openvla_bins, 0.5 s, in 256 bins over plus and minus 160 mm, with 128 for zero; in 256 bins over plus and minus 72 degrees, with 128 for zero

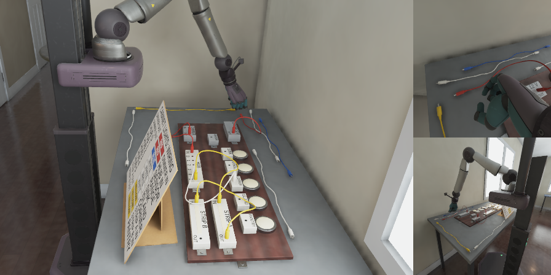R 136 -150 1679, -13 53 84, 72 63 -29, 9, tips 18 30 107, 18 64 108, 7 43 74, -10 40 66, -22 39 60. Base. Camera 1510, 6 -89 -46

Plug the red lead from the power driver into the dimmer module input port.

140 142 159 137 100 80 23 128 128 128 128 128 128 128 128 128 128 128 128 128 128 128 128 128 128
